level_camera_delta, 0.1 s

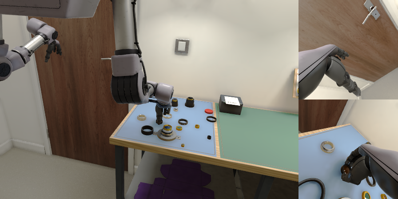R 76 520 933, 0 100 0, 7 0 100, 29, tips 15 22 124, 22 67 125, 5 67 126, -11 40 62, -27 38 56. L -545 274 1187, -25 94 24, -23 18 -96, 96, tips 15 12 123, 26 -105 124, 5 -106 125, -16 -106 122, -40 -102 103. Base. Camera 544, 2 40 92, 100 -5 0

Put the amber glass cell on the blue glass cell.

R503475488500492500486t501509499i500495499m500495498r500500497l500500499 L500500500 B500500500
